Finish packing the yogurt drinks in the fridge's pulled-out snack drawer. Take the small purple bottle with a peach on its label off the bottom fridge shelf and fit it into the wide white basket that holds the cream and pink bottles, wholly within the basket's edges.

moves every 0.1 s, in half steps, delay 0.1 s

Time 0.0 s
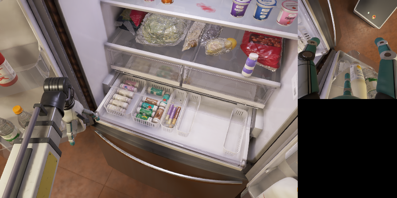C552 R419702375500600500408501460142t500418647i571541647m429541647e419640350

hold
R509500501504502501500t500504500i497498500m503498500
R523500506510506500500t500507500i494496500m506496500
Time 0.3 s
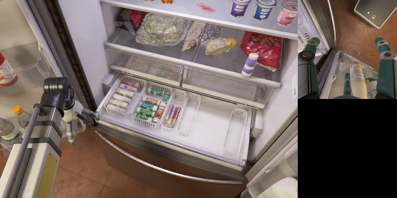C552 R419702375500600501408501460142t500418647i571541647m429541647e419640350

R545498512514512500500t500510500i492495500m508495500
R566498521517520500500t500510500i491495500m509495500
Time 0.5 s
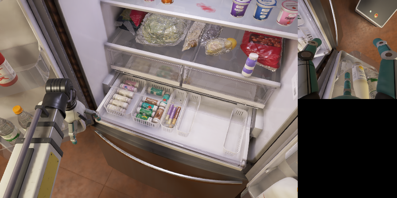C552 R422702376501600505407502463136t500424647i566538647m434538647e421640349

R586496528520524499500t500509500i491495500m509495500
R598494531521528498500t500507500i491495500m509495500
